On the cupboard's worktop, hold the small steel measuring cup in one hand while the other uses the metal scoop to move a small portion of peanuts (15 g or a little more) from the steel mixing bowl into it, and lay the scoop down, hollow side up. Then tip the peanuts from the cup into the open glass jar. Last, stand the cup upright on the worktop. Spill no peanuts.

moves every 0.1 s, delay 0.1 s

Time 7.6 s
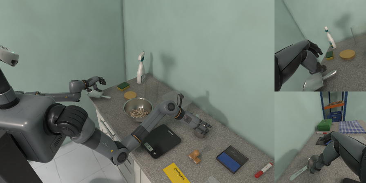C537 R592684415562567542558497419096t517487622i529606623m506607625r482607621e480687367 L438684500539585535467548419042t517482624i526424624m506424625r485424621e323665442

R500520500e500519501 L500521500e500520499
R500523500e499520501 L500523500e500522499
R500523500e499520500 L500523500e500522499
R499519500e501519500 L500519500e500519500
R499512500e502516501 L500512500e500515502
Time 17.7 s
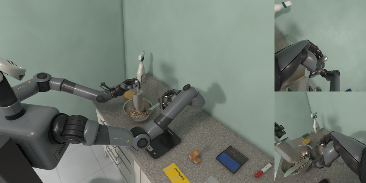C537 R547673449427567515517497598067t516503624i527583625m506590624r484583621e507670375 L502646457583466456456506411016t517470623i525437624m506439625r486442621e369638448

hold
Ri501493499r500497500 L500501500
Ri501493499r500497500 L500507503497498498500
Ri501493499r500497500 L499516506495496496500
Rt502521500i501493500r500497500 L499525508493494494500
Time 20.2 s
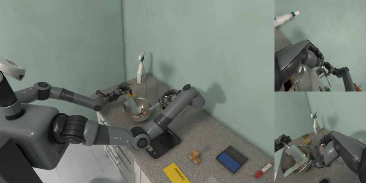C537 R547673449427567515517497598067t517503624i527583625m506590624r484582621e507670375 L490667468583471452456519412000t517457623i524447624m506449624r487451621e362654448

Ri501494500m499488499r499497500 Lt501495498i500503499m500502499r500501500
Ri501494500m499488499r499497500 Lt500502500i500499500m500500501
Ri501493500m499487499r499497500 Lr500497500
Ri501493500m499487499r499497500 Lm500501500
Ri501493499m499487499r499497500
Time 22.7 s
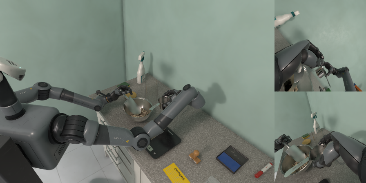C537 R547673449427567515517497598067t516503624i527583625m506590625r484583621e507670375 L490667468583471452456519412000t517458623i524446624m506449625r487449621e362654448

Ri502494500m499487499r499497500
Ri502494500m499487499r499497500
Ri502494500m499487499r499497500
Ri502494500m499487499r499497500
Ri502494500m499487499r499497500
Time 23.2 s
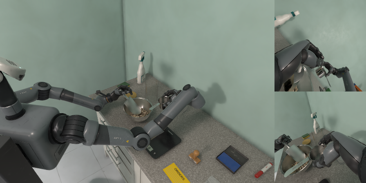C537 R547673449427567515517497598067t516504624i527584625m506590625r484583621e507670375 L490667468583471452456519412000t517458623i524446624m506449625r487449621e362654448

Ri502494500m499487499r499497500
Ri502494500m499487499r499497500
Ri502494500m499487499r499497499
Rt502520499i502494499m499487498r499497499
Ri502494499m499487498r499497500
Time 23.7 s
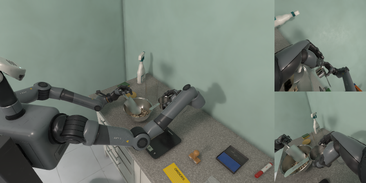C537 R547673449427567515517497598067t516504624i527583625m506591625r484583621e507670375 L490667468583471452456519412000t517458623i524446624m506449625r487449621e362654448

Ri502494500m499487499r499497500
Ri502494500m499488499r499498500
Ri502494500m499488499r499498500
Rt500521500i502494500m499487499r499498500
Ri502494500m499487499r499498500
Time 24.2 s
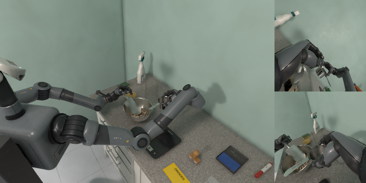C537 R547673449427567515517497598067t517504624i527584625m506590625r484583621e507670375 L490667468583471452456519412000t517458623i524446624m506449625r487449621e362654448

Ri502494500m499487499r499498500
Ri502494500m499487499r499498500
Ri502494499m499487498r499498500
Ri502494499m499487498r499497500
Ri502494500m499487499r499497500
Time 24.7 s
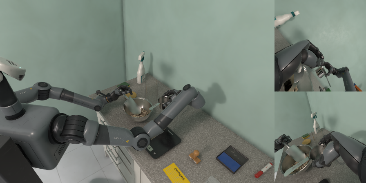C537 R547673449427567515517497598067t517504624i527584625m506590625r484583621e507670375 L490667468583471452456519412000t517458623i524446624m506449625r487449621e362654448

Rt500521499i502494500m499488499r499498500
Ri502494500m499488499r499498500
Ri502494500m499487499r499498500
Ri502494500m499487499r499498500
Ri502494500m499487499r499498500
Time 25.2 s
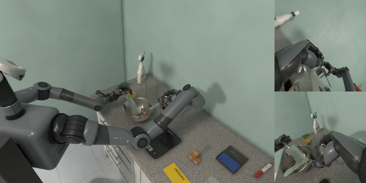C537 R547673449427567515517497598067t517504624i527584625m506590625r484583621e507670375 L490667468583471452456519412000t517458623i524446624m506449625r487449621e362654448

Ri502493500m499487499r499497500
Ri502493499m499487498r499497500
Ri502493499m499487498r499497500
Ri502494500m499487499r498498500
Ri502494500m499488499r498498500
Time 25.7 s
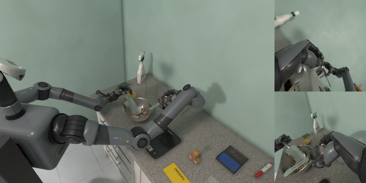C537 R547673449427567515517497598067t517503624i527583624m506590625r484583621e507670375 L490667468583471452456519412000t517458623i524446624m506449625r487449621e362654448

Ri502494500m499488499r498498500
Ri502494500m499487499r498498500
Ri502494500m499487499r498498500
Ri502494500m499487499r498498500
Ri502494500m499487499r498497500
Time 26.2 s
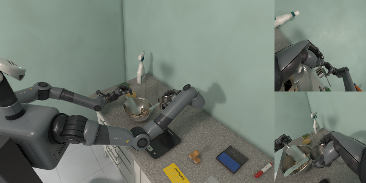C537 R547673449427567515517497598067t517504624i527584625m506590625r484583621e507670375 L490667468583471452456519412000t517458623i524446624m506449625r487449621e362654448

Ri502494500m499487499r498497500
Ri502494500m499487499r498497500
Ri502494499m499487498r498497500
Ri502494499m499487498r498498500
Ri502494500m499487499r498498500
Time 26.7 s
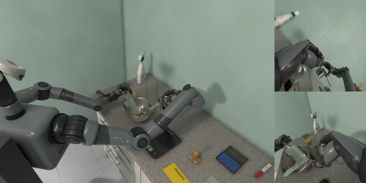C537 R547673449427567515517497598067t517504624i527584625m506590625r484583621e507670375 L490667468583471452456519412000t517458623i524446624m506449625r487449621e362654448

Ri502493500m499487499r498498500
Ri502493500m499487499r498498500
Ri502494500m499487499r498497500
Ri502494500m499487499r498497500
Ri502494500m499487499r498498500
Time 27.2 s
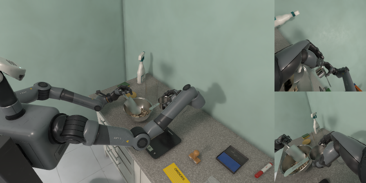C537 R547673449427567515517497598067t517504624i527584625m506590625r484583621e507670375 L490667468583471452456519412000t517458623i524446624m506449625r487449621e362654448

Ri502494500m499487499r498498500
Ri502494500m499487499r498498500
Ri502493500m499487499r498497500
Ri502493499m499487498r498497500
Ri502494499m499487498r498497500
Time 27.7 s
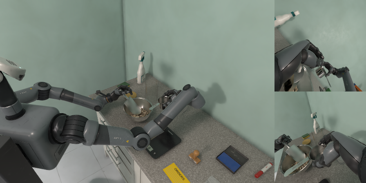C537 R547673449427567515517497598067t517504624i527584625m506591625r484583621e507670375 L490667468583471452456519412000t517458623i524446624m506449625r487449621e362654448

Ri502494500m499487499r498498500
Ri502494500m499487499r498498500
Ri502493500m499487499r498498500
Ri502493500m499487499r498498500
Ri502494500m499487499r498498500
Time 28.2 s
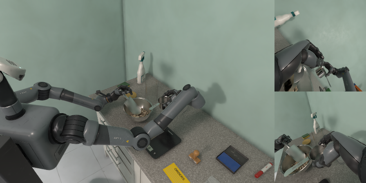C537 R547673449427567515517497598067t517504624i527584625m506590625r484583621e507670375 L490667468583471452456519412000t517458623i524446624m506449625r487449621e362654448

Ri502494500m499487499r498498500
Ri502494500m499487499r498497500
Ri502494500m499487499r498497500
Ri502494499m499487498r498497500
Ri502494499m499487498r498498500
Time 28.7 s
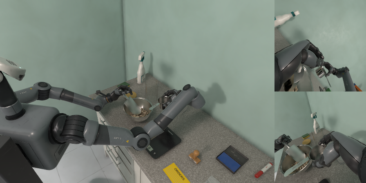C537 R547673449427567515517497598067t517504624i527584625m506591625r484583621e507670375 L490667468583471452456519412000t517458623i524446624m506449625r487449621e362654448

Ri502494500m499487499r498498500
Ri502493500m499487499r498498500
Ri502493500m499487499r498498500
Ri502493500m499487499r498498500
Ri502494500m499487499r498498500
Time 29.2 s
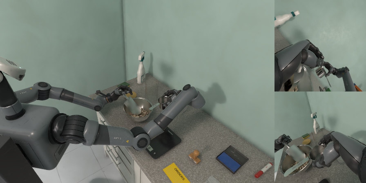C537 R547673449427567515517497598067t517504624i527584625m506591625r484583621e507670375 L490667468583471452456519412000t517458623i524446624m506449625r487449621e362654448

Ri502494500m499487499r498498500
Ri502494500m499487499r498498500
Ri502494500m499487499r498498500
Ri502493500m498487499r498497500
Ri502493499m498487498r498497500
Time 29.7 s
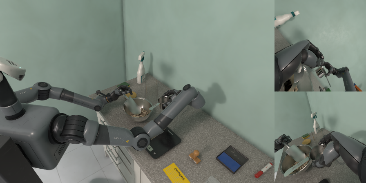C537 R547673449427567515517497598067t517504624i527584625m506591625r484583621e507670375 L490667468583471452456519412000t517458623i524446624m506449625r487449621e362654448

Ri502494499m498487498r498498500
Ri502494500m498487499r498498500
Ri502494500m498487499r498498500
Ri502493500m498487499r498498500
Ri502493500m498487499r498498500
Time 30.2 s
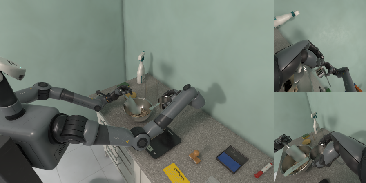C537 R547673449427567515517497598067t517504624i527584625m506591625r484583621e507670375 L490667468583471452456519412000t517458623i524446624m506449625r487449621e362654448

Ri502493500m498487499r498498500
Ri502494500m498487499r498498500
Ri502494500m498487499r498498500
Ri502494499m498487498r498498500
Ri502494499m498487498r498498500
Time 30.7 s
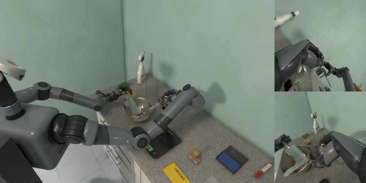C537 R547673449427567515517497598067t517504624i527584625m506591625r484583621e507670375 L490667468583471452456519412000t517458623i524446624m506449625r487449621e362654448

Ri502494500m498487499r498498500
Ri502493500m498487499r498498500
Ri502493500m498487499r498498500
Ri502493500m498487499r498498500
Ri502493500m498487499r498498500
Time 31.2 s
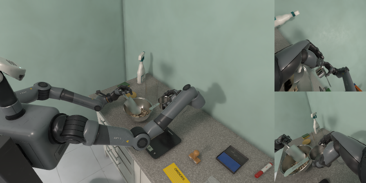C537 R547673449427567515517497598067t517504624i527584625m506591625r484583621e507670375 L490667468583471452456519412000t517458623i524446624m506449625r487449621e362654448

Ri503493500m498487499r498498500
Ri503494500m498487499r498498500
Ri503494500m498487499r498498500
Ri503494500m498487499r498498500
Ri503493499m498487498r498498500
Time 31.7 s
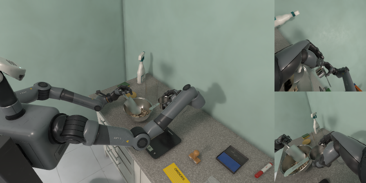C537 R547673449427567515517497598067t517504624i527584625m506591625r484583621e507670375 L490667468583471452456519412000t517458623i524446624m506449625r487449621e362654448

Ri503493499m498487498r497498500
Ri503494500m498487499r497498500
Ri502493500m498487499r498498500
Ri502493500m498487499r497498500
Ri503493500m498487499r497498500
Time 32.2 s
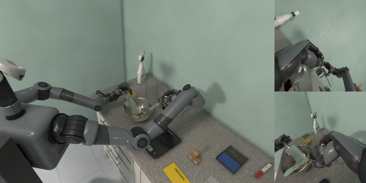C537 R547673449427567515517497598067t517504624i527584625m506591625r484583621e507670375 L490667468583471452456519412000t517458623i524446624m506449625r487449621e362654448

Ri503493500m498487499r497498500
Ri503493500m498487499r497498500
Ri503493500m498487499r497498500
Ri503494500m498487499r497498500
Ri503494500m498487499r497498500
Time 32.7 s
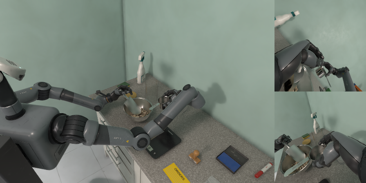C537 R547673449427567515517497598067t517504624i527584625m506591625r484583621e507670375 L490667468583471452456519412000t517458623i524446624m506449625r487449621e362654448

Ri503494499m498487498r497498500
Ri503493499m498487498r497498500
Ri503493500m498487499r497498500
Ri503493500m498487499r497498500
Ri503493500m498487499r497498500
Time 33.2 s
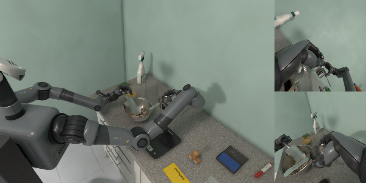C537 R547673449427567515517497598067t517504624i527584625m506591625r484583621e507670375 L490667468583471452456519412000t517458623i524446624m506449625r487449621e362654448

Ri503493500m498487499r497498500
Ri503493500m498487499r497498500
Ri503493500m498487499r497498500
Ri503493500m498487499r497498500
Ri503494500m498487499r497498500
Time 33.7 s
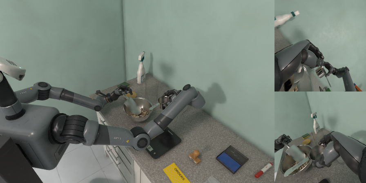C537 R547673449427567515517497598067t517504624i527584625m506591625r484583621e507670375 L490667468583471452456519412000t517458623i524446624m506449625r487449621e362654448

Ri503494500m498487499r497498500
Ri503494500m498487499r497498500
Ri503493500m498487499r497498500
Rt501520499i503493499m498487498r497498500
Ri503494499m498487498r497498500
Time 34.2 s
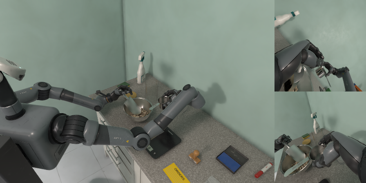C537 R547673449427567515517497598067t517504624i527584625m506591625r484583621e507670375 L490667468583471452456519412000t517458623i524446624m506449625r487449621e362654448

Ri503494500m498487499r497498500
Ri503494500m498487499r497498500
Ri503493500m498487499r497498500
Ri503493500m498487499r497498500
Ri503493500m498487499r497498500
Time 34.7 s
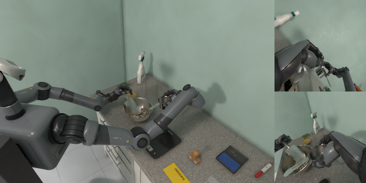C537 R547673449427567515517497598067t517504624i527584625m506591625r484583621e507670375 L490667468583471452456519412000t517458623i524446624m506449625r487449621e362654448

Ri503493500m498487499r497498500
Ri503493500m498487499r497498500
Ri503494500m498487499r497498500
Ri503494500m498487499r497498500
Ri503494500m498487499r497498500
